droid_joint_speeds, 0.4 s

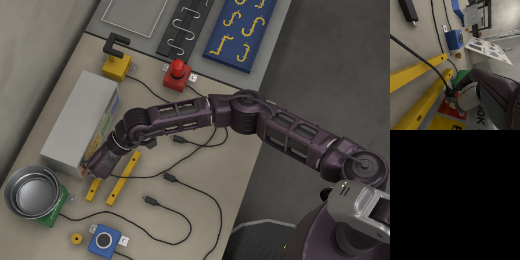R joints 70 10 -74 61 -92 46 101, 619 103 50, 56 15 -82, -27 96 -1, 3, tips 16 28 104, 13 49 105, 6 38 53, -9 36 47, -18 35 43. Torso joints 578. Base. Camera 256 343 1373, 15 -34 -93, -83 -56 7

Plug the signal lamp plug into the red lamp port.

[-0.02, -0.03, 0.04, -0.09, 0.03, -0.06, -0.21, 1.00, 0.000, 0.000, 0.000, 0.000, 0.000, 0.000, 0.000, 0.000, -0.003, 0.000, 0.000, 0.000, 0.000, 0.000, 0.000, 0.000, 0.000, 0.000, 0.000]
